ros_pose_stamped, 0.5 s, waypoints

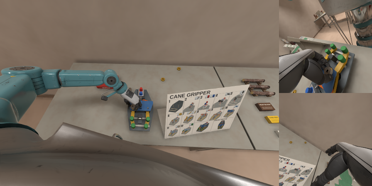R 426 -363 1298, 0 0 -100, 100 0 0, 96, tips 15 -12 123, 21 106 124, 4 106 125. L 352 125 873, 0 1 -100, 9 100 1, 22, tips 15 -28 124, 25 -64 125, 6 -65 125. Base. Head 15 57. Camera 111 18 1426, 52 14 -84, 26 -97 0
right_pose: {position: {x: 0.4256, y: -0.3627, z: 1.2977}, orientation: {x: -0.707, y: -0.708, z: 0.000, w: 0.001}}
right_gripper: {position: 0.0960}
right_thumb: {thumb_x: 0.0150, thumb_y: -0.0120, thumb_z: 0.1231}
right_index: {index_x: 0.0212, index_y: 0.1056, index_z: 0.1243}
right_middle: {middle_x: 0.0040, middle_y: 0.1063, middle_z: 0.1253}
left_pose: {position: {x: 0.3520, y: 0.1247, z: 0.8734}, orientation: {x: -0.043, y: -0.999, z: -0.003, w: 0.001}}
left_gripper: {position: 0.0217}
left_thumb: {thumb_x: 0.0146, thumb_y: -0.0277, thumb_z: 0.1245}
left_index: {index_x: 0.0248, index_y: -0.0643, index_z: 0.1251}
left_middle: {middle_x: 0.0063, middle_y: -0.0645, middle_z: 0.1253}
base: {forward: 0.0000, left: 0.0000, turn_left: 0.000}
head: {pan: 0.264, tilt: 1.001}

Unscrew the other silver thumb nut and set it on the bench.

right_pose: {position: {x: 0.4259, y: -0.3626, z: 1.2975}, orientation: {x: -0.707, y: -0.707, z: 0.000, w: 0.001}}
left_pose: {position: {x: 0.3507, y: 0.1241, z: 0.8730}, orientation: {x: 0.445, y: -0.896, z: 0.000, w: 0.000}}
left_gripper: {position: 0.0068}
left_thumb: {thumb_x: 0.0170, thumb_y: -0.0482, thumb_z: 0.1185}
left_index: {index_x: 0.0221, index_y: -0.0553, index_z: 0.1223}
left_middle: {middle_x: 0.0057, middle_y: -0.0545, middle_z: 0.1214}
base: {forward: 0.0001, left: 0.0000, turn_left: 0.000}
head: {pan: 0.262, tilt: 1.000}
